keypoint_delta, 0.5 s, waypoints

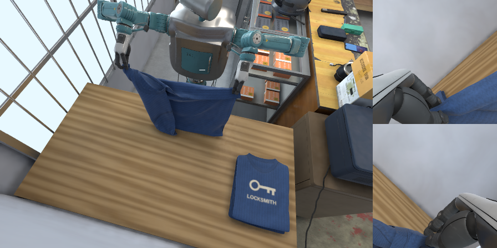R -252 656 663, -6 97 -24, -23 -25 -94, 0, tips 12 39 125, 22 48 125, 1 51 124. L 252 694 568, -4 98 -20, 19 20 96, 2, tips 17 -33 125, 21 -50 126, 7 -50 125. Base. Camera 1045, 4 87 49, 100 -4 0

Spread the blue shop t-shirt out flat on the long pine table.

R495489536499499498499499498t509541477i495474485m503489494 L540457504497498486498498495t504457477i497528485m498513493
